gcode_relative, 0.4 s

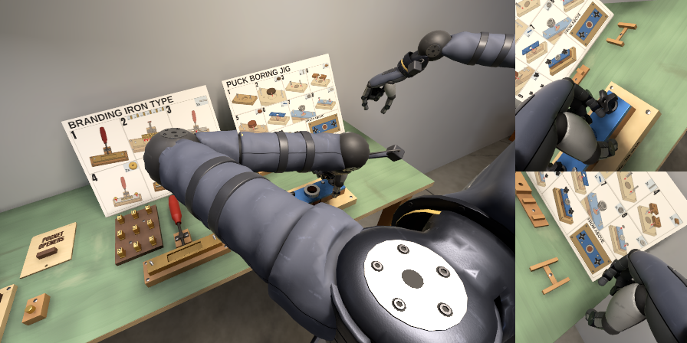R 538 -330 1029, -1 0 -100, 90 43 -1, 24, tips 15 20 124, 15 74 125, 6 44 74, -10 40 66, -22 39 59. L 388 -29 960, 0 0 -100, -88 47 0, 23, tips 15 -17 124, 16 -67 125, 6 -43 74, -10 -41 66, -21 -39 60. Base. Camera 46 340 1454, 68 -30 -67, -48 -88 -9

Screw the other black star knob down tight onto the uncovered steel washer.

T1 G91 G1 X0.0 Y0.0 Z0.0 A0.0 B0.0 C0.0 S23.9
T2 G91 G1 X9.3 Y-16.8 Z-0.3 A0.0 B0.0 C-0.6 S23.7
T2 M100 (thumb) 0.1 -5.1 0.0
T2 M100 (index) 0.2 1.2 0.0
M100 (base) -0.1 0.0 0.1
